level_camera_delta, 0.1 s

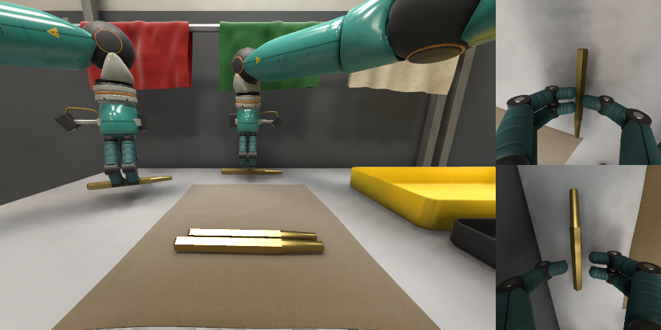R 1 102 471, 0 98 18, -2 18 -98, 27, tips 0 -23 129, 12 22 131, -12 22 131. L -229 110 326, 0 100 0, -41 0 91, 7, tips 0 14 130, 12 -11 130, -12 -11 131. Base. Head 0 13. Camera 134, 0 22 98, 100 0 0

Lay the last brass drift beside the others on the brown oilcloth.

R496508506496502501501t500500500i500500500m500500500 L500500500500500500493t500496498i500504498m500503498 B500500500 E500501
